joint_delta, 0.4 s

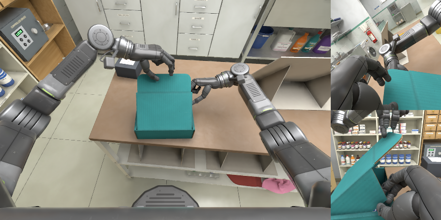R joints 44 21 -29 53 106 -92 -49, 469 -104 938, -52 53 -67, 39 84 37, 9, tips 17 36 123, 24 63 125, 5 57 123, -10 42 58, -22 41 52. L joints 57 29 -49 88 101 -63 -39, 487 7 1069, -3 -43 -90, -16 89 -42, 38, tips 15 -20 124, 23 -74 125, 6 -74 125, -10 -40 66, -21 -39 60. Torso joints 373. Base. Head 0 55. Camera 66 0 1454, 57 0 -82, 0 -100 0

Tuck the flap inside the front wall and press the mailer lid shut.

R520499501500489510501508t498494501i500500500m501506502r500499506l500498506 L500500500499500500499501t500500500m500500500r500500499l500500500 B500500500
